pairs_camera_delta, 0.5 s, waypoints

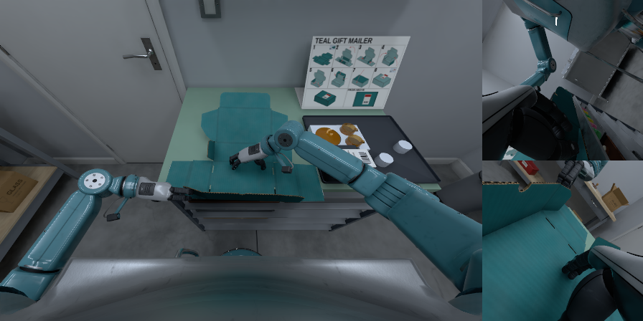R 27 25 616, -1 45 89, -100 -5 1, 96, tips 16 -10 122, 21 103 125, 4 103 125. L -183 117 526, 51 28 82, -86 12 49, 15, tips 15 -32 125, 21 -61 125, 4 -61 126. Base. Head 0 56. Camera 540, 0 -56 -83

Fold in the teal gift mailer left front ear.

R: position x=+3 y=+14 z=+13 rotation rx=-1.2 ry=+0.4 rz=-1.0 grip=-14 thumb thumb_x=+1 thumb_y=+6 thumb_z=+1 index index_x=+0 index_y=-1 index_z=+0 middle middle_x=+3 middle_y=-2 middle_z=+2 | L: position x=+59 y=-43 z=+3 rotation rx=-13.4 ry=-0.6 rz=+0.0 grip=+1 thumb thumb_x=+0 thumb_y=+0 thumb_z=+0 index index_x=+0 index_y=+0 index_z=+0 middle middle_x=+0 middle_y=+0 middle_z=+0 | base forward=+0 left=+0 turn_left=+0.0 | head pan=+0.1 tilt=-0.1
